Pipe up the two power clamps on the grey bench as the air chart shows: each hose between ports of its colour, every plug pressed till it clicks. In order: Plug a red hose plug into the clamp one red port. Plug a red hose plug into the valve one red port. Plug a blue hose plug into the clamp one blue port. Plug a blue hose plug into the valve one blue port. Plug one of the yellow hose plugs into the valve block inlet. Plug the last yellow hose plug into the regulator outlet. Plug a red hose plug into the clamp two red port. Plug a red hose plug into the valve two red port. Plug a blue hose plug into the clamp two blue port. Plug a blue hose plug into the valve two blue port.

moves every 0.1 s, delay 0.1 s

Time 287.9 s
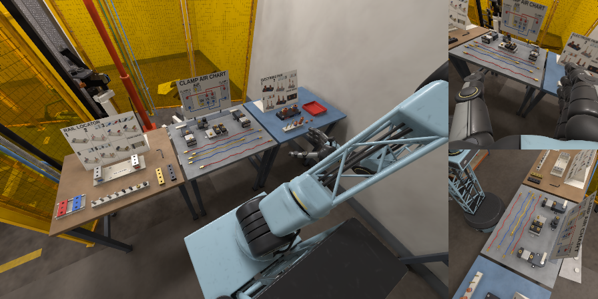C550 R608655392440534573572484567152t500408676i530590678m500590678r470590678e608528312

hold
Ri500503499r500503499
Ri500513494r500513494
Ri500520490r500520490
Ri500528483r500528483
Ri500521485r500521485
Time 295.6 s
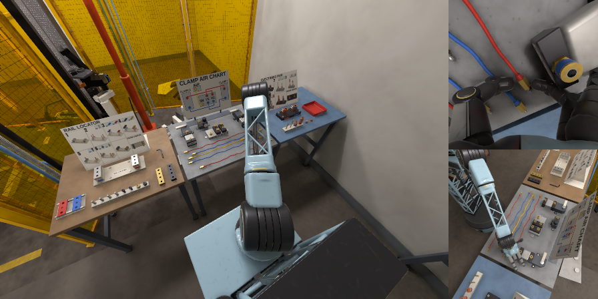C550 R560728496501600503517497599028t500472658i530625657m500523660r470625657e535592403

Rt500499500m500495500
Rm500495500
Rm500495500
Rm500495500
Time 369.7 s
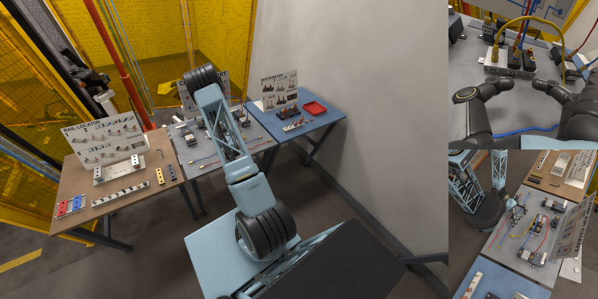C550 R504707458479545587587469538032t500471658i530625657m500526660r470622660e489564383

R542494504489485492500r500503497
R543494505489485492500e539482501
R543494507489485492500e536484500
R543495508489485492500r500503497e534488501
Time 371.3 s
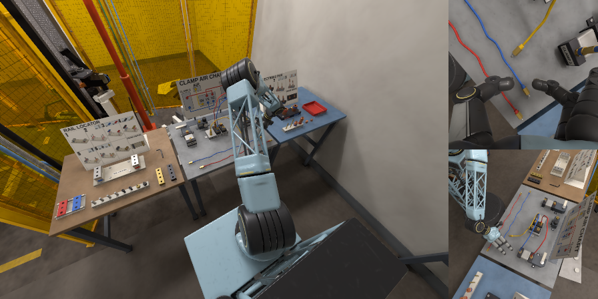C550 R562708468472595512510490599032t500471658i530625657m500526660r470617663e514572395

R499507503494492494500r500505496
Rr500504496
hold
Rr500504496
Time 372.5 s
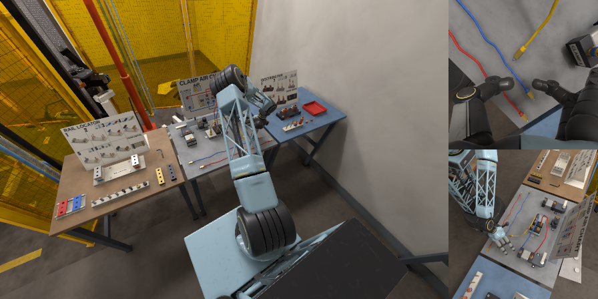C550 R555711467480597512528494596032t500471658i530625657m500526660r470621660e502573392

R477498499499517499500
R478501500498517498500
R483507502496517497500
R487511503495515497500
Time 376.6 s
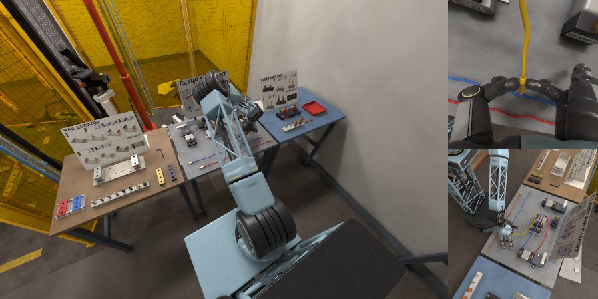C550 R542719470487597520578497563009t500481657i530605672m500513659r470603672e489578390

R500501500r500494503
R500507500
R500514500
R500517500
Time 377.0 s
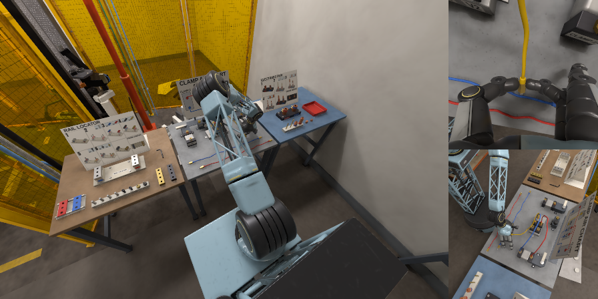C550 R542721470487597520578497563009t500481657i530602674m500513659r470595676e489580391

R500516500
R500510499
hold
hold
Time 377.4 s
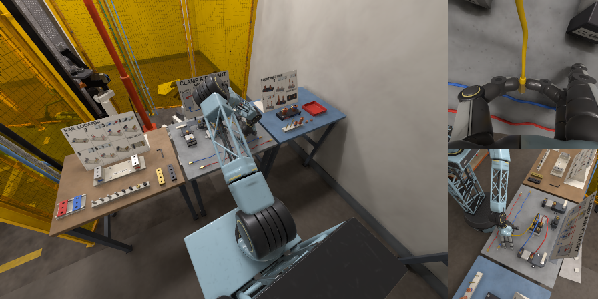C550 R542725470489597521578495563009t500481657i530602674m500513659r470598675e489582392

hold
Rt500513494i500505497m500479487r500498501
Rt500504498i500502499m500492496r500499500
Rt500499500i500501500m500499500r500501500
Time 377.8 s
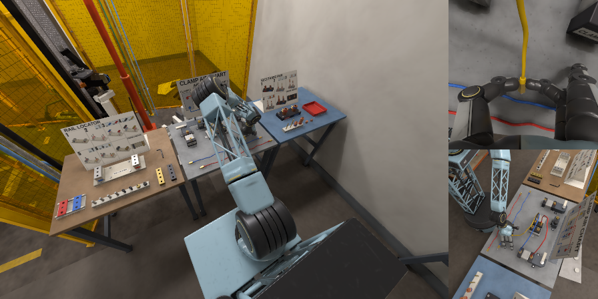C550 R542726470491597521577494563009t500481657i530602674m500513660r470597675e488582392

Ri500499500m500500499r500501500
R501505500t500499499m500500499r500500501
Ri500498502m500500499r500499500
Rt500497500i500501500m500503500r500505497
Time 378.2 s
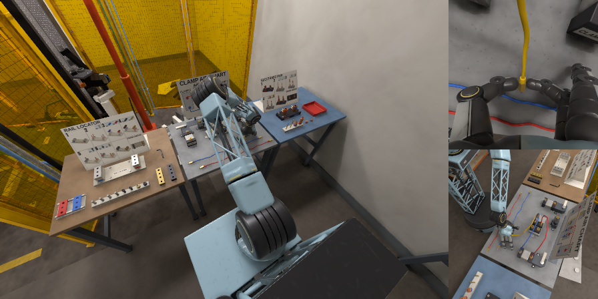C550 R542726470491597521578494563013t500479657i530601674m500515660r470598675e488582392

Rt500493500i500508495m500509499r500512493
Rt500489501i500514491m500513500r500516491
Rt500493501i500517487m500509500r500521486
Rt500497501i500515489r500517487
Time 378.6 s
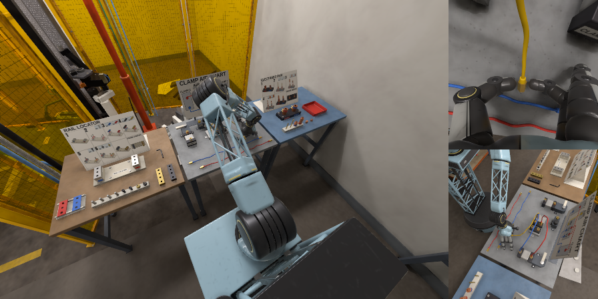C550 R542727470489597520578495563030t500472657i530609670m500525660r470612667e489583392

Rt500501500i500508494r500513488
Rt500501500i500505496r500503497
Ri500505495r500503497
hold
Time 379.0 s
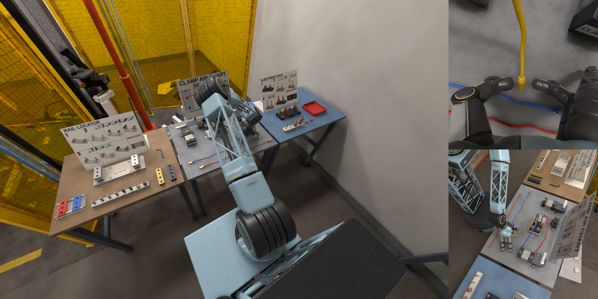C550 R542727470488597520578497563033t500471657i530620661m500527660r470623659e490583393

Ri500505496
Ri500503497
hold
R500499500i500505496
R500495500i500505496
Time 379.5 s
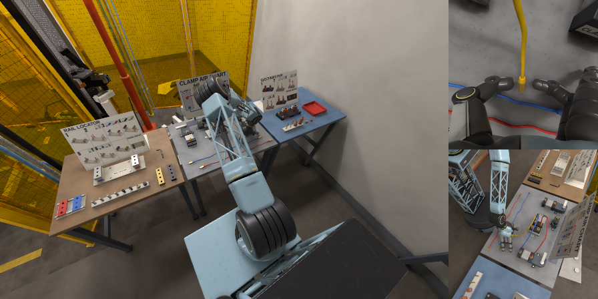C550 R542727470487597520578497563033t500471657i530619662m500527660r470623659e490583393

R500490500
R499487499i500503497
R500488499
R500492500
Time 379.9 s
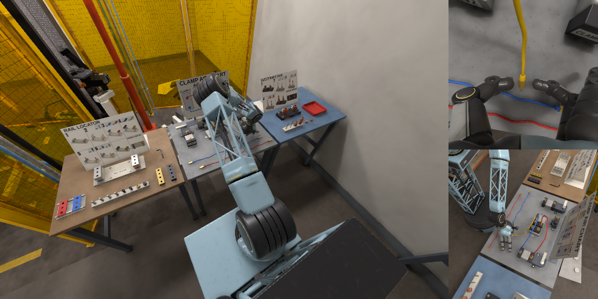C550 R542722470487597520578497563033t500471657i530624658m500527660r470623659e489580391

hold
hold
hold
R502502498502499501500
R504504495503498501500
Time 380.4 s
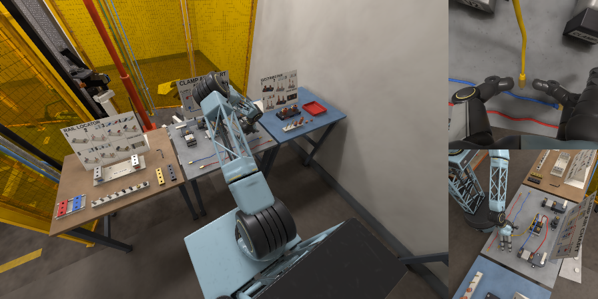C550 R542721470487597520577497563033t500471657i530625657m500527660r470623659e490579391

R503507496502499501500
R499509500
R497511502r500503497
R498509502
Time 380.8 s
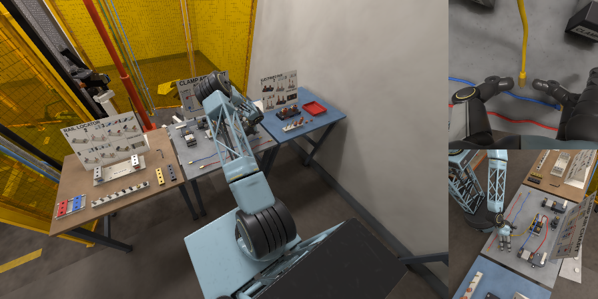C550 R543725469486596522577497564033t500471657i530625657m500527660r470623659e491581392

R500505501
hold
hold
R500500500
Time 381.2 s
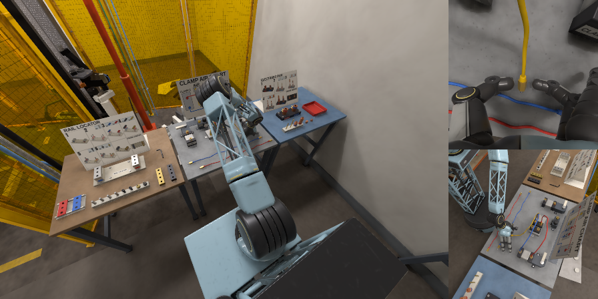C550 R542727469486596522577497564033t500471657i530625657m500527660r470623659e491582393

Rt500502500m500498500r500502498
Rt500505500m500495500
hold
Rm500495500
Rt500503500m500495500
Rm500495500
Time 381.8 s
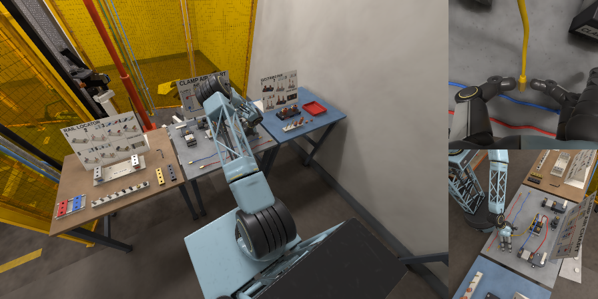C550 R542727469486596522577497564023t500475658i530625657m500521660r470622660e491582393

Rt500503500m500495500
Rt500504500m500495500
Rt500504500m500495500
Rt500504500m500499500
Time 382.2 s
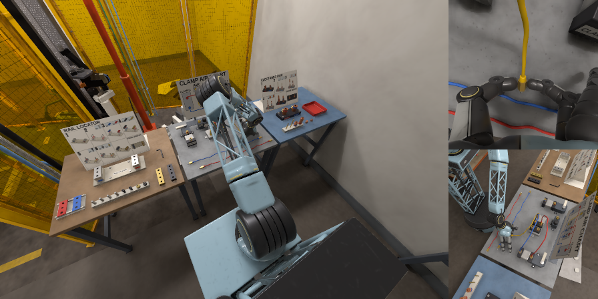C550 R542727469486596522577497564014t500478658i530625657m500516660r470622660e491582393

Rt500505497i500497503m500490495r500501499
Rt500511493i500493506m500480487r500498502
R500499500t500516489i500493506m500473481r500494505
R500493500i500492506m500475483r500492506
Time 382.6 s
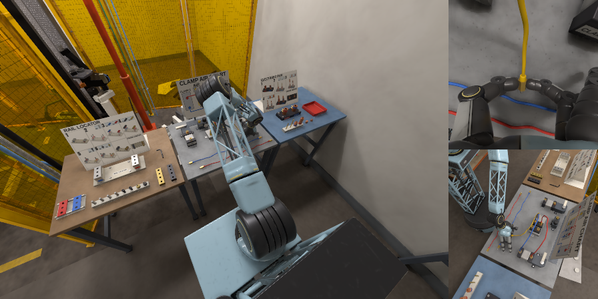C550 R542727469486596522577497564009t500481657i530620661m500513659r470620662e491582392

R500485500t500517490i500492506m500474483r500492506
R500481500i500492506r500493505
R499483500i500492505r500493505
R499491499i500492505r500494504
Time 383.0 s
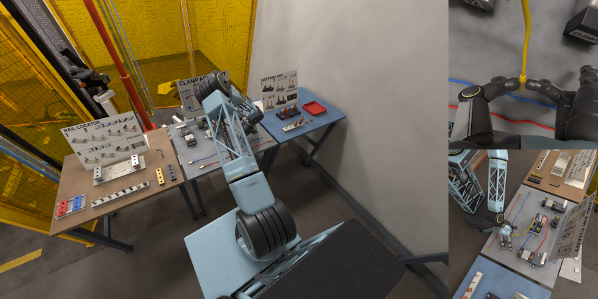C550 R542721470486596523577496564008t500481657i530611668m500513659r470611668e490577391

Ri500492505
R500499500i500492505r500499500
Ri500494503r500499500
Ri500497501r500498501
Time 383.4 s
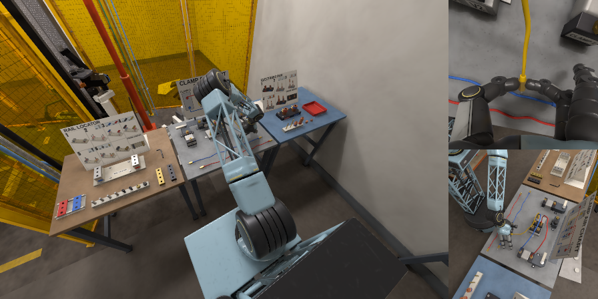C550 R542719469486596522577497564008t500481657i530601674m500513659r470605672e490577390

Ri500498501r500495503
Ri500497501r500495503
R498497498501500501500
R488486491506500506500
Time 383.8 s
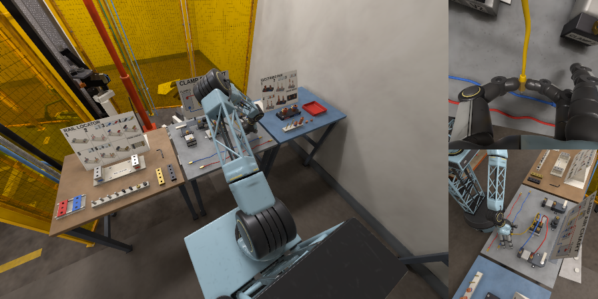C550 R542719469486596522577497564008t500481657i530597675m500513659r470601674e490576390

R478475483512500510500i500498501
R470471478514500512500
R463474479514501513500t500517490m500473482
R459478481514501513500
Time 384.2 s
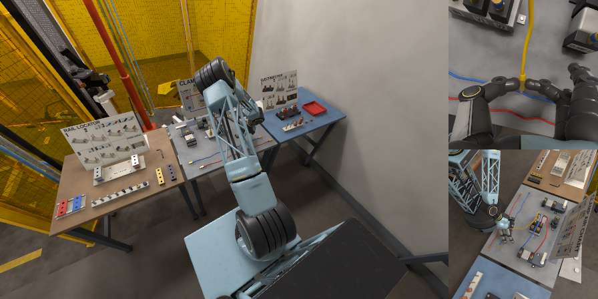C550 R531709463473588538577497563007t500482657i530595676m500512659r470600674e495559383

R457480482513502512500e496479484
R455482483513503512500e489486485
R452485485512503512500e486492488
R452487487512503511500e483496490
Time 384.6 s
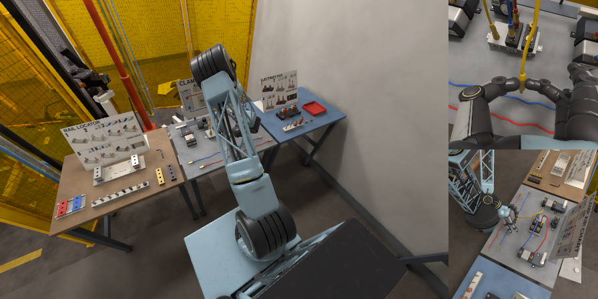C550 R513700456461573556580498559007t500482657i530595677m500512660r470600674e491551376

R452488488512503511500e480500491
R449489489512504511500e477504491
R449491491512504510500e474507492
R448492492511505510500e472510492
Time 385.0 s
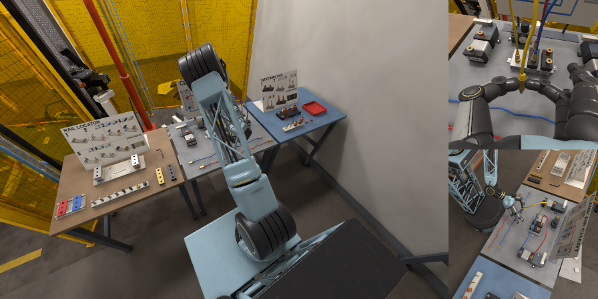C550 R494695451455558568583500555007t500482657i530595677m500512660r470600675e484551372

R447493494511505510500e470513492
R447495496511506510500e468516492
R446496499512506510500e467519492
R445497503512507509500e467522491
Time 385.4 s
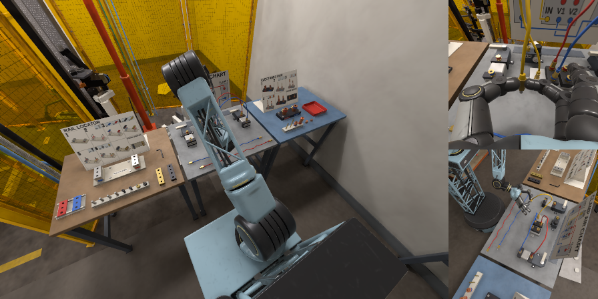C550 R472691449455541579587503549007t500482657i530595677m500512660r470600675e472555368

R446499506511507509500e466524491
R447500511511508509500
R449502517512509508500
R454503527512511507500
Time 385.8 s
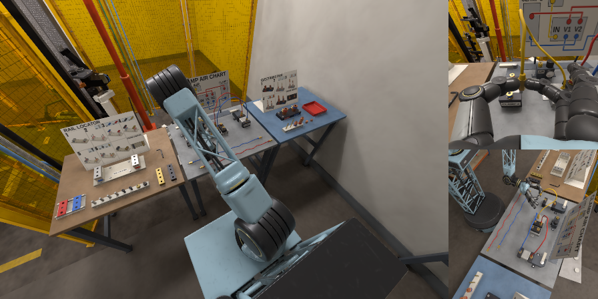C550 R448690453461519590592507538007t500482657i530595677m500512660r470600675e455567363

R462505535511511505500e477535500
R477507544509511503500e485535506
R491507549507510502500e493533511
R505507551505508500500
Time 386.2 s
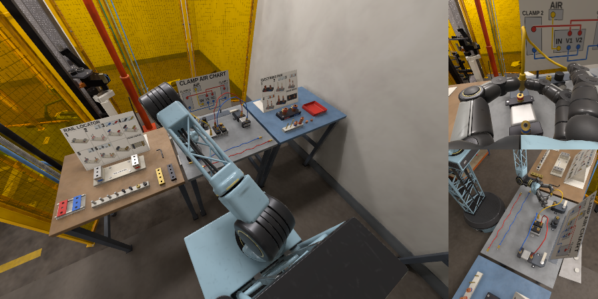C550 R435691466474505596596508526007t500482657i530595677m500512660r470600675e450577364

R514507550503507498500
R521506548502506497500
R525506546501505497500
R528505545500504497500t500519489m500471480e513518517
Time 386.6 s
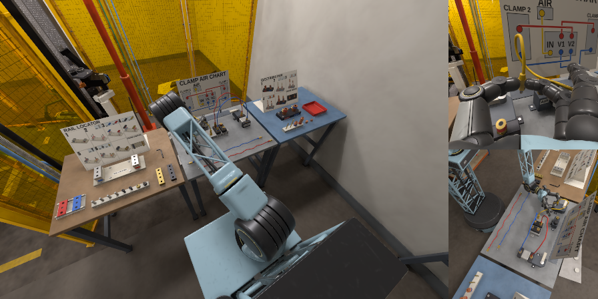C550 R441694487485500599599504515007t500482657i530595677m500512660r470600675e452588371

R527505540500503497500
R517503524
hold
R500499501499500500500
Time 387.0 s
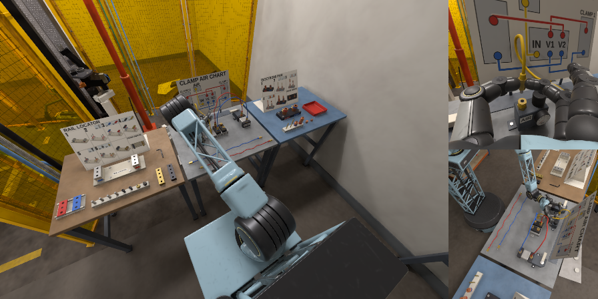C550 R451696502490499600600500510006t500483658i530595677m500512660r470600675e457595377

hold
hold
hold
R500501500
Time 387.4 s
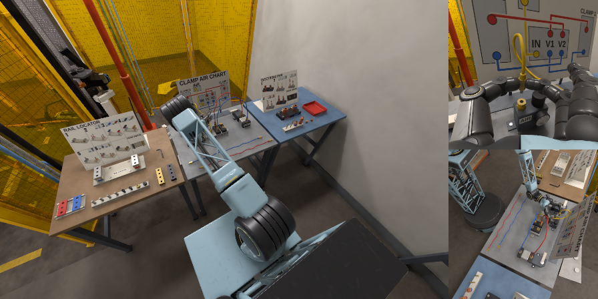C550 R451696503491500600600500509006t500483658i530595677m500512660r470600675e457594378

R500507499
R501514498501499499500
R501514499
R501511500
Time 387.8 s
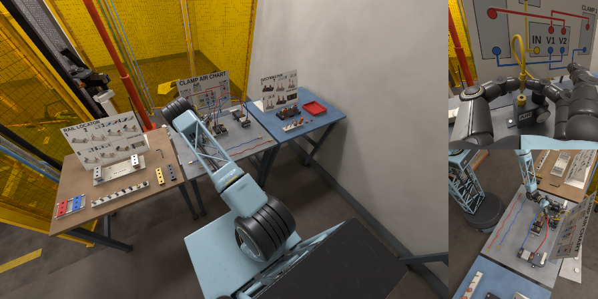C550 R451701502490500599599499510006t500483658i530595677m500512660r470600675e457598378

R500507501
R500507500
R500507500
R500506500
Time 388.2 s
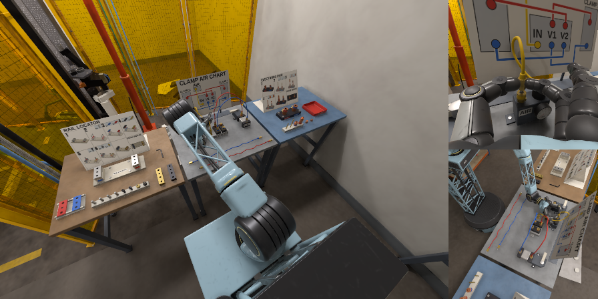C550 R451703503490499599599499510006t500483658i530595677m500512661r470600675e457600379

R500507500
R500509500
R500509500
R500510500
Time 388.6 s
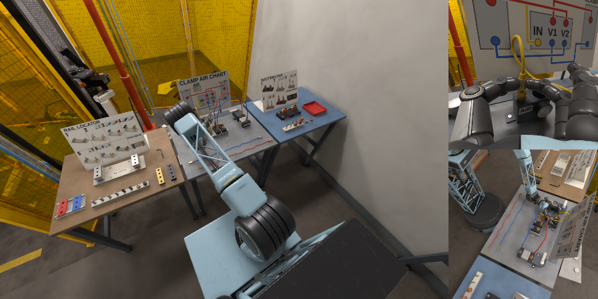C550 R451705503490499599599500510006t500483658i530595677m500512661r470600675e457602380

R500510500499500500500
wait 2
R500507500
R500508500
hold
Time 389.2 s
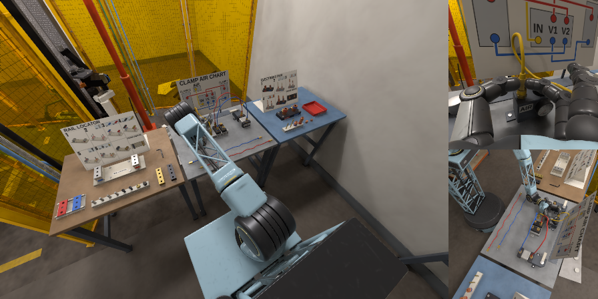C550 R451706503490499599599500510006t500483658i530594677m500512661r470600675e457603381

hold
R500503500
R500499500
R500498500
hold
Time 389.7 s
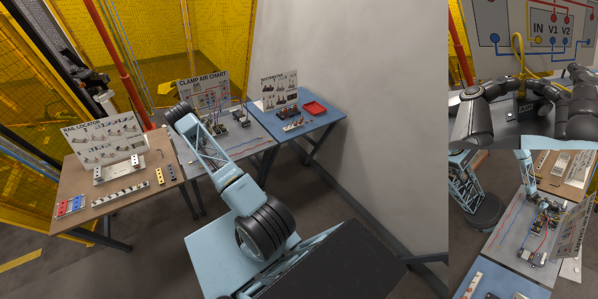C550 R451706503490500599599500510006t500483658i530594677m500512661r470600675e457602380

hold
R500499501t500516490i500503498m500474481r500502499
Rt500506495i500514492m500489491r500512493
R500500500t500493500i500524485m500507498r500514491
Rt500489500i500521487m500514499r500519486
R500500500t500487501i500518487m500516501
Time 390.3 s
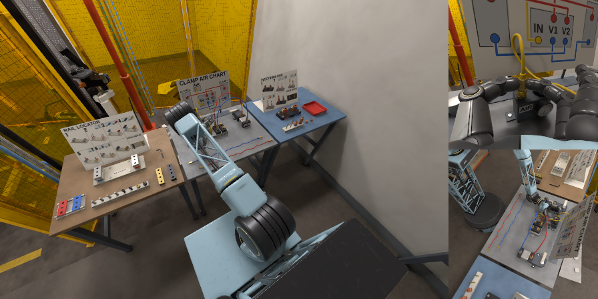C550 R451706503490500599599500510016t500478657i530615665m500517659r470613667e457603380

Rt500491501i500515488m500514501r500512490
Rt500497501i500512489m500509501r500508493
R500499498i500508492r500505496e496500497
R497494489499501501500t500501500
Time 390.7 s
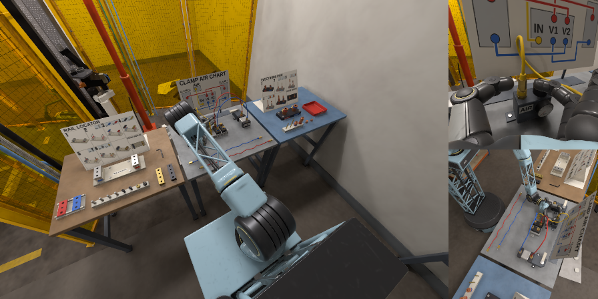C550 R451705503490500599599500510036t500471658i530629653m500530660r470623658e457603380

R491488479497503502500i500501499
R479486472492506505500m500499500
R468489469488509508500i500499502m500498500
R465491466486510509500i500497503m500498500
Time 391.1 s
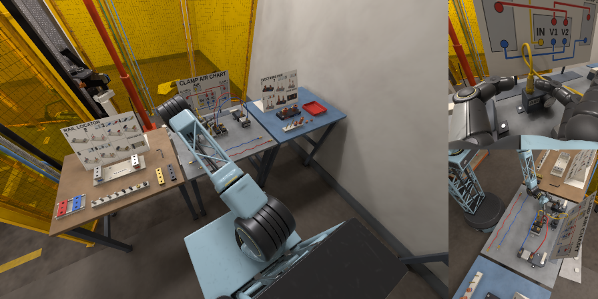C550 R443701492496510599600507503035t500472658i530630652m500530660r470625657e453589373

R469493465485511509500i500496504m500498500e493461477
R474493465485510509500i500497503m500497500e495464478
R478494464485510509500
R484495462485510509500i500500499
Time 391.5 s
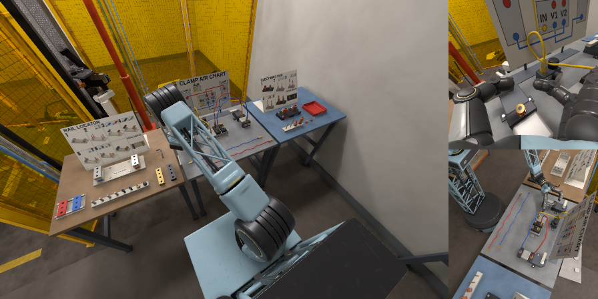C550 R432699477508531595597519486033t500472658i530625657m500527660r470625657e452574364

R489496461485510509500i500500499
R495498460484510509500i500501499
R499498460484510508500i500505496
R505499460484510508500i500505496
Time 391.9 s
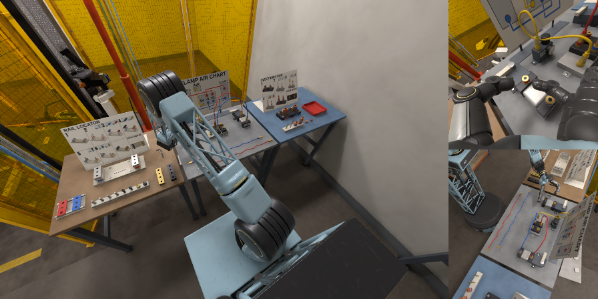C550 R429698459515552584591526467032t500472658i530623659m500527660r470625657e456560359

R509501459484509509500i500502498
R514502458484509509500
R519503458484510508500
R522505459483510508500i500502498
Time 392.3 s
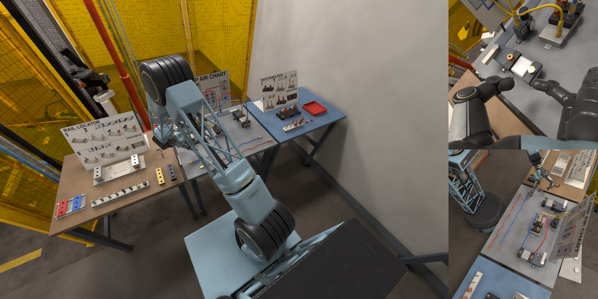C550 R433699442517569570583529452032t500472658i530623659m500527660r470625657e463551357

R525507459483510508500
R529507460483509508500
R531508461483509508500
R532510463483510508500
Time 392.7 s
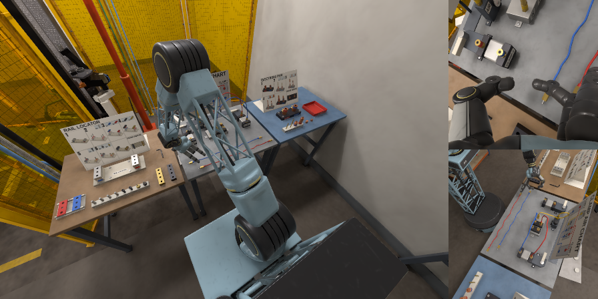C550 R445702422515587547570524433032t500472658i530623659m500527660r470625657e478539357

R532512466483510507500
R532512469483509507500
R531513472483509507500
R526513478484509507500e541503522
